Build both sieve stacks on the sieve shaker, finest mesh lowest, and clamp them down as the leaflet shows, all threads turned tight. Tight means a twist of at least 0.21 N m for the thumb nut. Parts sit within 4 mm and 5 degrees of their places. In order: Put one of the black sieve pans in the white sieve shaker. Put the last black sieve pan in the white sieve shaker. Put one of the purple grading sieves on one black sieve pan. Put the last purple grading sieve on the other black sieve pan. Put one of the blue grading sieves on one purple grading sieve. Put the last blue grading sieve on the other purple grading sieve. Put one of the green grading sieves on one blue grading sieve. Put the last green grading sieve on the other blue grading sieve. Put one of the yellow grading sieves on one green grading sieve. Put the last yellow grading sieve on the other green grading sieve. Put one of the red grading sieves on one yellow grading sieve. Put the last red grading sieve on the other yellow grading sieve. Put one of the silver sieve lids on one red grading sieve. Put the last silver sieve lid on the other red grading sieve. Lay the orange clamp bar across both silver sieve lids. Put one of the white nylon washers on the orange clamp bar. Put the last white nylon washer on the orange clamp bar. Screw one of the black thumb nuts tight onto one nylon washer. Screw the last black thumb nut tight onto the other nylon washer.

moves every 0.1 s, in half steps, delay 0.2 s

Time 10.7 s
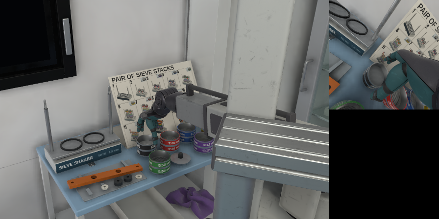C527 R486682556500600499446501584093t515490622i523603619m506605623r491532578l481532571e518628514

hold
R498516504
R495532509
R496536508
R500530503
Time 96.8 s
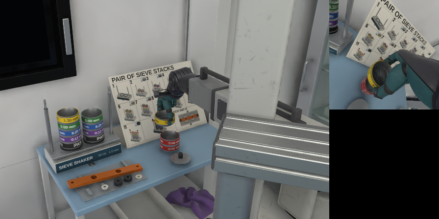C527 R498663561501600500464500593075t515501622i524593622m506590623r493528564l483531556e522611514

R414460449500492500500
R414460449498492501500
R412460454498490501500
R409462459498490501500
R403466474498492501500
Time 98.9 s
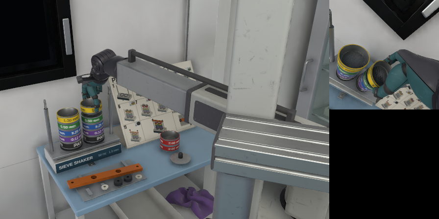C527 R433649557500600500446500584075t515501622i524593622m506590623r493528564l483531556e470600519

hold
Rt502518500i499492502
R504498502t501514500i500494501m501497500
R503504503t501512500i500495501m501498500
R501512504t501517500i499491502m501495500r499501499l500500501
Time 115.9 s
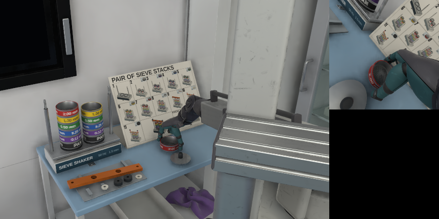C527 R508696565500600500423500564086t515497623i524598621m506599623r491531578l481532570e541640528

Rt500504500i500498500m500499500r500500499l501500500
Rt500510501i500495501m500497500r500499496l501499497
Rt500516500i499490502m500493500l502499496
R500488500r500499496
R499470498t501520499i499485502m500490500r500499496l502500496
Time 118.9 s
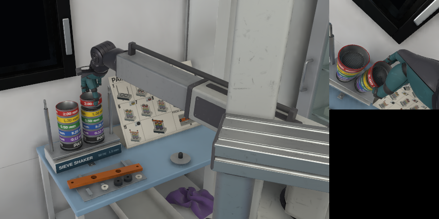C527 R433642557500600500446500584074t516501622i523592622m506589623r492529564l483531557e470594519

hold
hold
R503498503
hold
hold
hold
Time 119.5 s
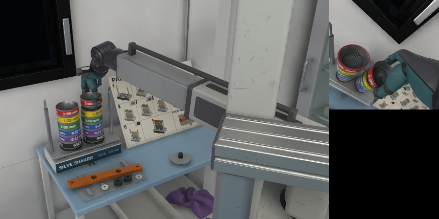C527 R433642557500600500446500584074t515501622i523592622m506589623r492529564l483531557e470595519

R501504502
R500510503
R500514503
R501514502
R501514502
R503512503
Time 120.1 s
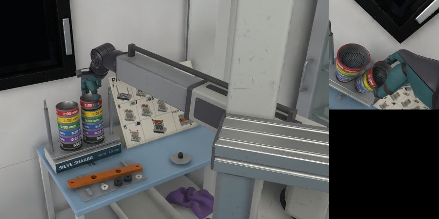C527 R432645557500600500446500584074t515501622i523592622m506589623r492529564l483531557e469597519

R504506502t502522499
hold
hold
hold
Rt501511500i500495501m500497500
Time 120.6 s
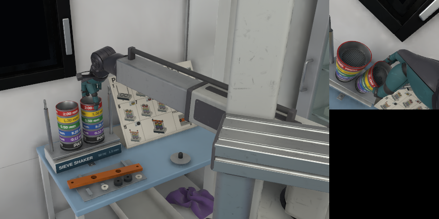C527 R432647558500600500446500584076t515501622i524593622m506590623r492529565l483531557e469599519

Rt499500500i500499500m500501500r500499500
R501498502t500499500i500501500r500499500
R501494502r500500499
R503482500t500499500m500501500r500501500
R503470500i500501500
R504462502t500495500i500504499m500506500l500500501
R503464503t500494500i500507498m500509500r499501504l499501504
R503478503t500496500r499501506l500500508
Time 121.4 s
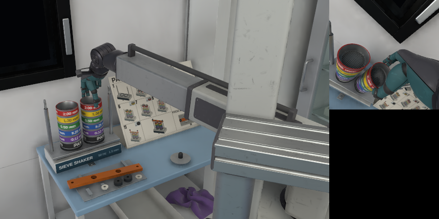C527 R432642557500600500446500584081t515498622i524595622m506593623r493529565l483531557e469594519

R501492502i500503499l500500510
Rr500501503l500500506
Rr500501503l500502504
R504496502i500501500r500501505l500501505
R507482499t500504500i500498501m500496500
R516470494t500508500i500494502m500493500
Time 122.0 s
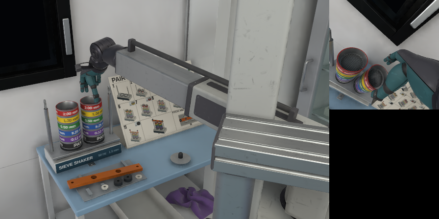C527 R432639558500600500446500584092t515493622i524601620m506601623r492531574l482532567e469592519

R538472484t500510500i500491503m500490500
R565486475t500510499i500490502m500490499
R587506470500498500500t500510499i500490501m500489499
R595524470t500509500i500489501m500489500
R599542478499496498500t500508500i500489500m500489500
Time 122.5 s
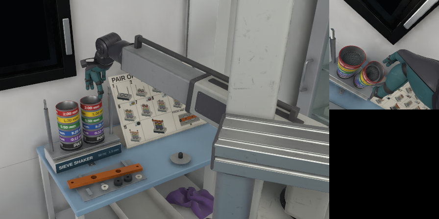C527 R442635553500600500446500584069t515506622i524590623m506588623r492531578l482532570e481589514

R598552483499496498500t500506500i500495500m500495500
R595560489499496498500t500506500i500497500m500496500
R593564490t500506500i500496500
R593566493500498500500t500499500m500497500
R593566493500496500500t500496500i500499500m500499500
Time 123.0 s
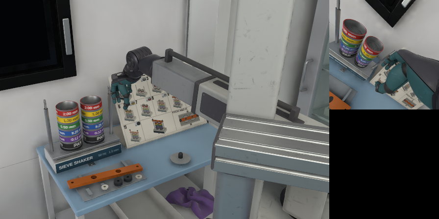C527 R466647548500600500443500582045t515517622i524579623m506576623r492531578l482532570e504601508

R591566494t500499500i500499500
R591566494499496498500t500500499
R593568493t500508499i500495500m500496499r500499498l501500499
R593568493499498498500t500500501i500499500m500501500r499500500l500501501
R592566491500496500500t500501501i500501500m500501500l500501501
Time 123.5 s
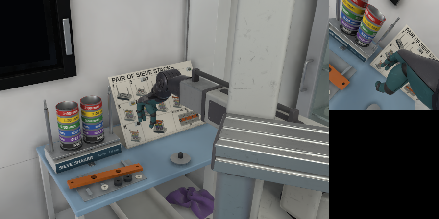C527 R490665546500600500440500580043t515517621i524575623m506575623r492531578l482532570e526615505

R590566493t500501500i500501500m500501500
R583562493499498498500t500502500i500501500m500501500
R574556495499498498500
R556546495
R539534496l501500500
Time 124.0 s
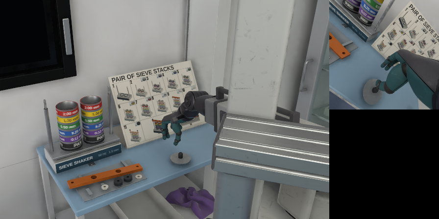C527 R512682544500600500438500579040t515520622i524574623m506575623r491532578l481532571e544629502

R520518499
hold
R501500502
hold
hold
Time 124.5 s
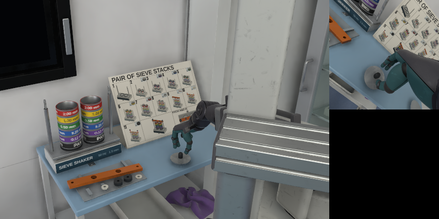C527 R518688543500600500438500578040t515520622i524575623m506575623r491532578l481532570e548632502

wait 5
R500516500
R500532500
R501538502
R501530502
R503516500
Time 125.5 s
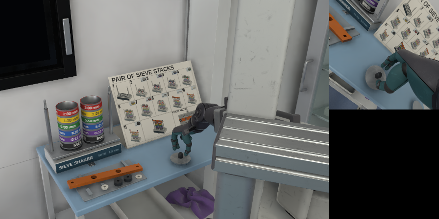C527 R518692543500600500438500578040t515520622i524575623m506575623r491532578l481532570e548637502

hold
hold
hold
Rt500504500i500496500m500497500
Rt500507500i500492500m500494500
Rt500510500i500490500m500491500
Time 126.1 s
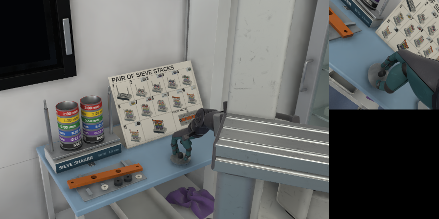C527 R518695543500600500438500578038t515521622i524574623m506575623r491532578l481532570e548638502

Rt500511500i500489499m500490500
Rt500511500i500493499m500489500
Rt500504500i500495499m500496500
Rt500499499i500499500m500496500
Rt500504498i499501500m500499499
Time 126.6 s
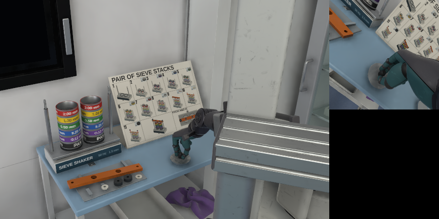C527 R518695543500600500438500578013t515534623i524561622m506561623r491532578l481532570e548638502

Rt501511496i499497499m500495498r501499496l501500498
Rt502518493i499493498m500493496l502499496
R498490501t501511496i499495499m500495498r500499496
R494472502i499495499m500494498r500499496l502500496
R480452501i499494499r500499496l502500496
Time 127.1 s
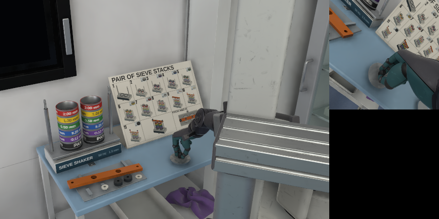C527 R518695543500600500438500578010t516536621i524562623m506561622r492531575l482531567e548638502

R459436500t501510496r500499496l501499496
R440428503500502500500t501512495i499493498m499493497r500499496l501499496
R427426503t501515494i499493498m499492496r500499496l500499496
R423424501500502500500i499492498r500499496
R420424501501502502500r500499496l500500498
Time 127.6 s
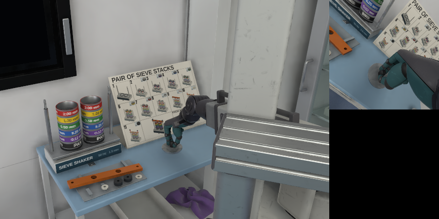C527 R506679543501600500439501579010t515536621i524561623m506560622r492529569l483530560e537625502

R420424501500504503500t501515494i498492498m500492497r500500496l501501498
R422424503
R422424503500502500500
R422424503500502500500r500500497
R420424501
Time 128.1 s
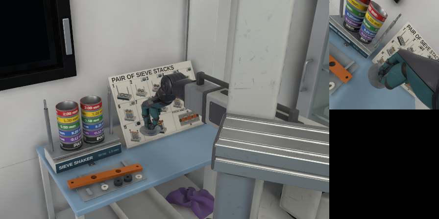C527 R485660543501600500441501580010t515536621i523561623m506560622r492529565l483531557e519609503

R420424501500502503500
R419428502500504503500
R417432504
R412438503500502500500
R406446503500502500500
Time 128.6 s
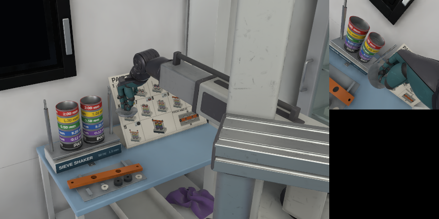C527 R463641544500600499443501582010t515536621i523561623m506560622r492529564l483531556e499594505

R403458502501502502500
R399468503501502502500
R394480504
R393490506500504503500
R399500506
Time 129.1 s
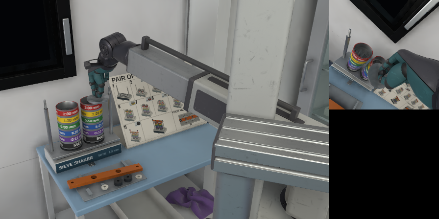C527 R437631544501600500444501583010t515536621i523561623m506560622r492529564l483531556e474585507

R407504504501502502500
R429510505
R453516503
R478516502t501514495l500500501
R493508501
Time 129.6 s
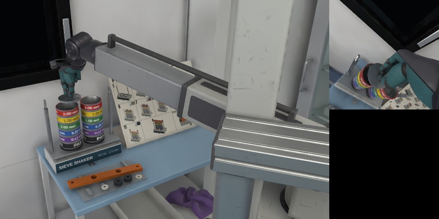C527 R415633545501600500446500584010t515536621i523561623m506560622r492529564l483531556e453586509

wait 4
R504498502
hold
hold
hold
R503504500
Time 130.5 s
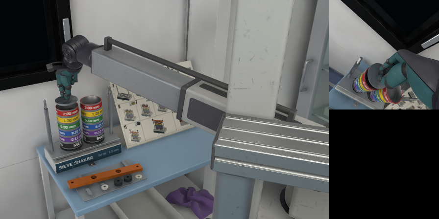C527 R414635545500600500446500584010t515535621i523561623m506560622r492528564l483531556e452588509

R503510500
R503514500
R503514500
R503514500
R504512502
R504506502
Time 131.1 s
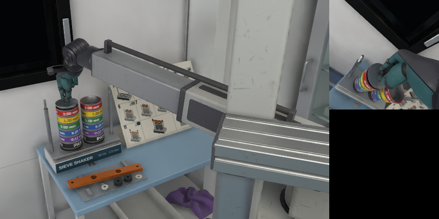C527 R414638545500600500446500584010t515535621i523561623m506560622r492528564l483531556e452590509

hold
hold
Rt500507498i500496499m500496498r500500499
R501496502t501500500i500501500m500499500r500500501l500500501
Rt500499500m500501500r499500500l500500499
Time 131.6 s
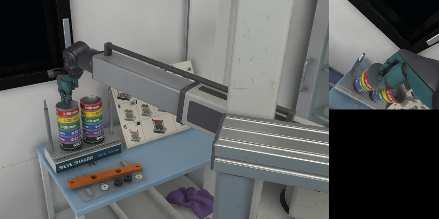C527 R414639545500600500446500584010t515535622i523561623m506559622r492528564l483531556e452592509

R503492500m500501500r500500499l500500499
R506476501i500501500m500501500r500500499l501500500
R511458501t500499500i500501500m500501500l500500501
R534450500t500495500i500505500m500505500r500500501
R561452499t500491500i500509500m500509500r500500505l500500506
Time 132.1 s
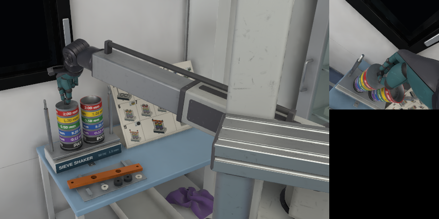C527 R414635545500600500446500584014t515533622i523563623m506561623r492528564l483531556e453588508

R590470498t500489500i500511500m500512500r499501509l501499507
R608490499t500491500r499501506l500501507
R616512502i500503500r499501504l500501504
R617524512r500501503l500501503
R613534518r500501503
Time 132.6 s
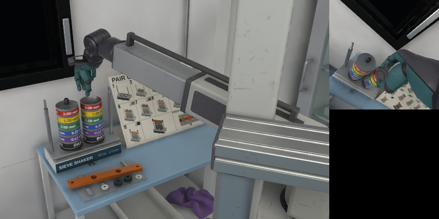C527 R437630544499600501446499584039t515521622i523575623m506574623r491529573l482531564e474584507

R612540522r500501503l500501502
R609542524r500501503l500501502
R607544525499502498500l500501505
R607546525
R608546527l500501502
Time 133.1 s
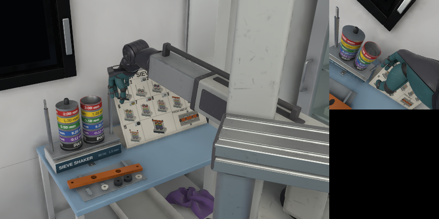C527 R465640549500600500446500584040t515520622i523575623m506575623r492531577l482532568e500593509

R608546527l500500501
R607546525l500500501
R607546525
R607548525
R605548527
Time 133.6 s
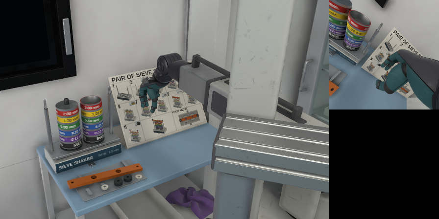C527 R492653556500600500446500584040t515520622i523575623m506575623r492531578l482532570e524604513

R605546527
R608546527
R608546527
R607548525
R607546525
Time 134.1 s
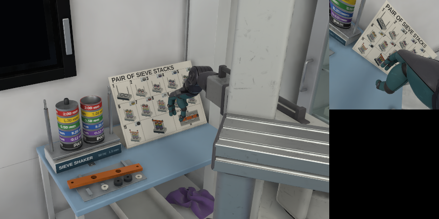C527 R520665562500600500446500584040t515520622i523575623m506575623r492531578l482532570e547614518

R607546525
R607546525
R607548525
R606548524
R600546523
